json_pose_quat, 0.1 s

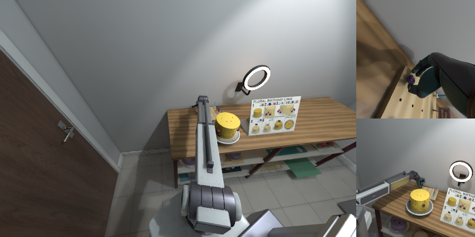R 702 -471 897, -8 -24 -97, 95 -31 0, 29, tips 15 26 122, 24 70 123, 6 69 123, -9 31 78, -18 32 70. Base. Camera 26 131 1655, 62 -33 -71, -47 -88 0
{"arm": {"position": [0.702, -0.471, 0.897], "rotation": [0.074, 0.803, 0.582, -0.102], "gripper": 0.029, "thumb": [0.015, 0.026, 0.122], "index": [0.024, 0.070, 0.123], "middle": [0.006, 0.069, 0.123], "ring": [-0.009, 0.031, 0.078], "little": [-0.018, 0.032, 0.070]}, "base": [0.000, 0.000, 0.000]}

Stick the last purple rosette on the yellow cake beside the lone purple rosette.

{"arm": {"position": [0.701, -0.471, 0.889], "gripper": 0.021, "thumb": [0.015, 0.030, 0.122], "index": [0.024, 0.066, 0.123], "middle": [0.006, 0.064, 0.123], "ring": [-0.008, 0.031, 0.078], "little": [-0.018, 0.033, 0.070]}}
